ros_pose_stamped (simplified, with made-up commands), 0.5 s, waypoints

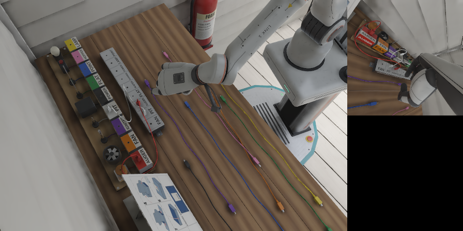R 657 11 178, -6 -41 -91, 97 -25 5, 12, tips 24 43 155, 25 91 156, 9 62 105, -14 57 94, -30 56 84. Base. Camera 843 574 1119, -15 -44 -89, -94 34 0
pose: {position: {x: 0.6569, y: 0.0114, z: 0.1785}, orientation: {x: 0.777, y: 0.593, z: -0.151, w: 0.148}}
gripper: {position: 0.0117}
thumb: {thumb_x: 0.0245, thumb_y: 0.0431, thumb_z: 0.1545}
index: {index_x: 0.0247, index_y: 0.0906, index_z: 0.1563}
middle: {middle_x: 0.0093, middle_y: 0.0616, middle_z: 0.1051}
ring: {ring_x: -0.0141, ring_y: 0.0570, ring_z: 0.0940}
little: {little_x: -0.0300, little_y: 0.0556, little_z: 0.0843}
base: {forward: 0.0000, left: 0.0000, turn_left: 0.000}

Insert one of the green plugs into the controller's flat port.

pose: {position: {x: 0.6580, y: 0.0114, z: 0.1786}, orientation: {x: 0.776, y: 0.593, z: -0.151, w: 0.154}}
gripper: {position: 0.0113}
thumb: {thumb_x: 0.0245, thumb_y: 0.0432, thumb_z: 0.1545}
index: {index_x: 0.0245, index_y: 0.0912, index_z: 0.1560}
middle: {middle_x: 0.0092, middle_y: 0.0617, middle_z: 0.1053}
ring: {ring_x: -0.0142, ring_y: 0.0581, ring_z: 0.0935}
little: {little_x: -0.0301, little_y: 0.0566, little_z: 0.0836}
base: {forward: -0.0080, left: -0.0527, turn_left: 0.000}
